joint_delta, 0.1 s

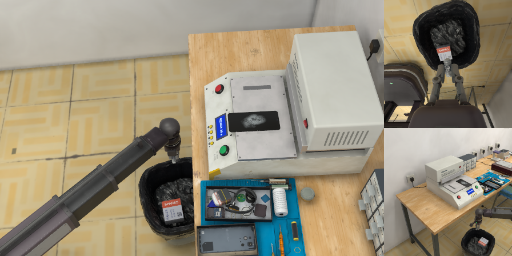R joints 48 147 147 0 -91 -48, 565 -573 538, -1 1 -100, 0 -100 -1, 12. Torso joints 233. Camera -315 -688 2067, 55 2 -84, -3 -100 -5

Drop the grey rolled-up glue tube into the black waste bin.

R500500500500500500490 T478
